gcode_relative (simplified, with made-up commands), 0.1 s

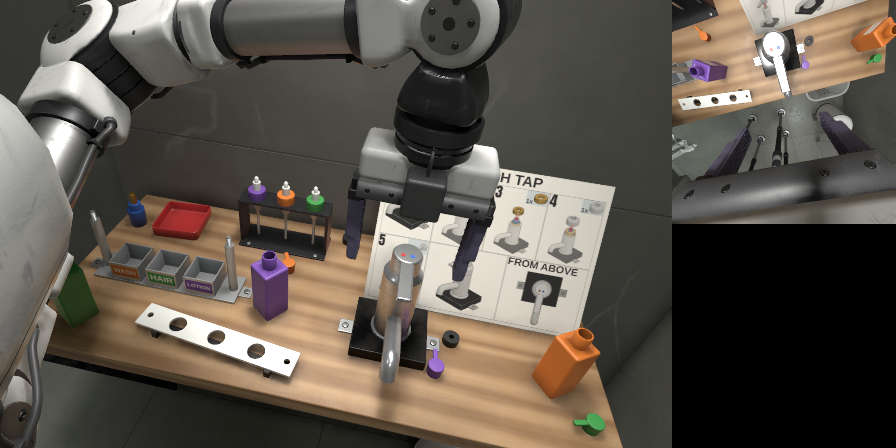R 503 -287 267, 0 0 -100, 0 -100 0, 96. Base. Camera 169 -269 557, 77 13 -62, 22 -97 8

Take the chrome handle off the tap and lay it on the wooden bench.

G91 G1 X21.9 Y-1.2 Z-4.5 A0.1 B0.1 C0.3 S61.7
